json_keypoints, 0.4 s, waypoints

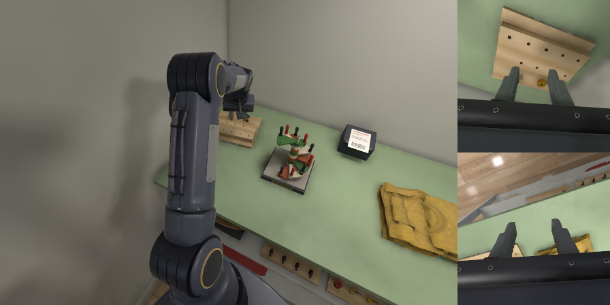R 405 -320 241, 0 0 -100, -6 100 0, 50. L 546 518 141, 22 20 -96, -67 75 0, 40. Base. Head 45 49. Camera 28 56 728, 46 46 -76, 70 -71 0
{"right": {"points": [405.7, -320.6, 360.9, 407.4, -355.3, 240.8, 403.3, -285.4, 241.0]}, "left": {"points": [519.6, 494.7, 255.3, 525.9, 540.8, 140.6, 566.2, 495.7, 140.6]}, "base": [0.0, 0.0, 0.000], "head": [0.781, 0.859]}

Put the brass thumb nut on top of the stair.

{"right": {"points": [405.8, -320.7, 360.5, 408.0, -355.2, 240.4, 403.4, -285.3, 240.7]}, "left": {"points": [485.8, 511.3, 255.4, 488.0, 557.6, 140.6, 532.0, 516.2, 140.7]}, "base": [-5.2, 22.0, -0.075]}
